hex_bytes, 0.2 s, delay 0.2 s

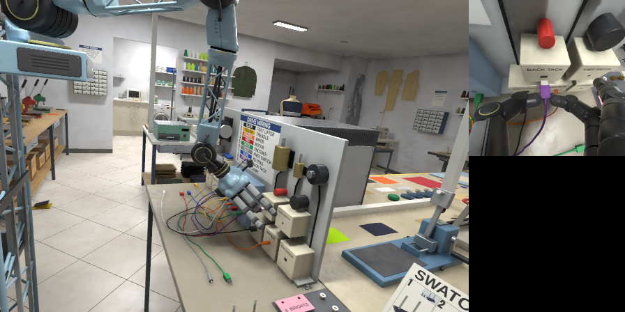R 119 394 871, 70 71 11, 27 -13 -95, 12, tips 0 -21 159, 30 95 176, 0 15 161, -30 105 172. Base. Camera 565, 3 24 97, 99 -11 0

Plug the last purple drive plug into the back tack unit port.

83A80382F8388287EEFFF800800800800800800800800800800800800800800800
